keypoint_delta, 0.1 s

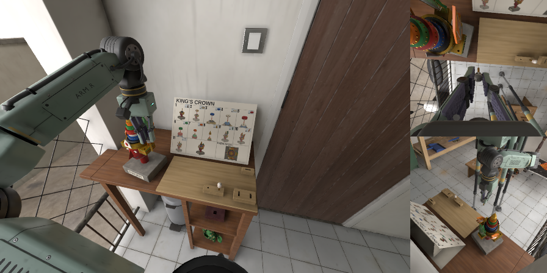R -193 300 386, 0 100 0, 99 0 -14, 15. Camera 568, 0 61 79, 100 0 0

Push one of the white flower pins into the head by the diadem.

R477491506505500499490500501
